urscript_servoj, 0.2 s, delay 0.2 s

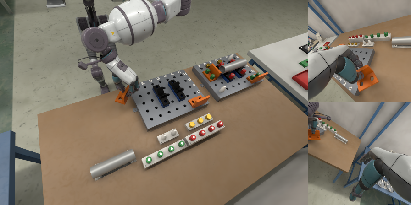R joints 96 89 -32 131 -94 86 -139, 543 -404 316, 0 0 -100, 100 0 0, 119, tips 21 -14 152, 30 130 154, 6 130 155. L joints 131 24 -98 100 65 -105 122, 777 33 132, 1 0 -100, -65 -76 0, 6, tips 21 -42 153, 33 -68 155, 8 -68 154. Torso joints 350. Base. Camera 1169 -41 674, -45 27 -85, 38 92 9
servoj([1.6715, 1.5530, -0.5500, 2.2820, -1.6474, 1.5073, -2.4194]) # right
rq_move(0) # right
set_thumb([0.021, -0.014, 0.152]) # right
set_index([0.030, 0.130, 0.154]) # right
set_middle([0.006, 0.130, 0.155]) # right
servoj([2.2819, 0.4214, -1.7027, 1.7412, 1.1357, -1.8321, 2.1270]) # left
rq_move(243) # left
set_thumb([0.021, -0.042, 0.153]) # left
set_index([0.033, -0.068, 0.155]) # left
set_middle([0.008, -0.068, 0.154]) # left
set_torso([0.350])
set_base([0.000, 0.000, 0.0000])

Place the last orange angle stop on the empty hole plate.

servoj([1.6688, 1.5544, -0.5516, 2.2825, -1.6484, 1.5038, -2.4195]) # right
servoj([2.4134, 0.3939, -1.8875, 1.6584, 1.3583, -1.8179, 2.3637]) # left
rq_move(255) # left
set_thumb([0.025, -0.071, 0.141]) # left
set_index([0.030, -0.053, 0.148]) # left
set_middle([0.007, -0.054, 0.147]) # left
set_torso([0.352])
